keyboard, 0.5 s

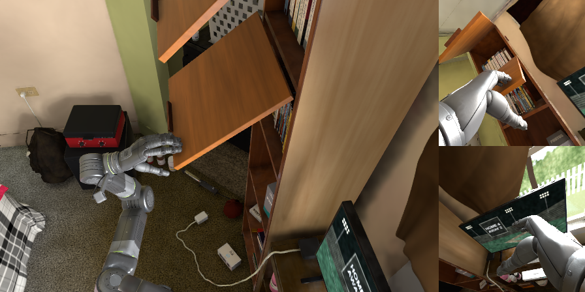R 145 812 85, 20 45 87, 98 -2 -22, 96, tips 15 -12 123, 21 106 124, 4 106 125, -13 107 122, -28 104 102. L -139 754 569, 91 39 11, -39 92 -5, 96, tips 15 12 123, 21 -106 124, 4 -107 125, -13 -107 122, -28 -104 102. Camera 1253, -1 77 64, 100 1 0

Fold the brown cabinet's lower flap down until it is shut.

L> d82 f72 w12 i1 l4 index -1 6 2 middle -1 1 0
